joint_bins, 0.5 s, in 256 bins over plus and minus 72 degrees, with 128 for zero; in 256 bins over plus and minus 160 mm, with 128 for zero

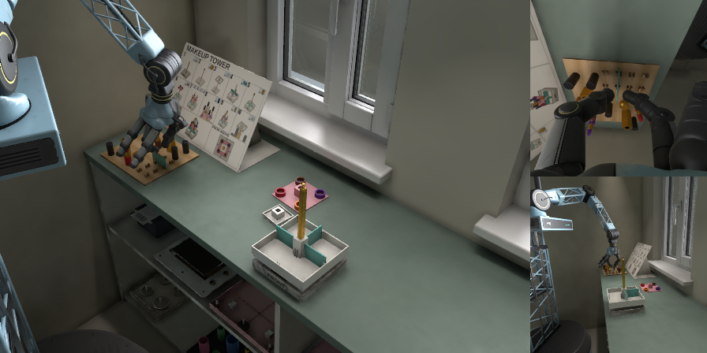R joints -73 71 -41 117 101 49 115, 454 375 95, -9 18 -98, -92 -40 1, 13, tips 0 -19 175, 30 122 159, 0 17 178, -30 124 157. Torso joints 711. Base. Camera 165 -1034 1009, 33 73 -59, 91 -41 0

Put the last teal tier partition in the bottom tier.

129 130 130 127 131 127 127 22 128 128 128 128 128 128 128 128 128 128 128 128 128 128 128 128
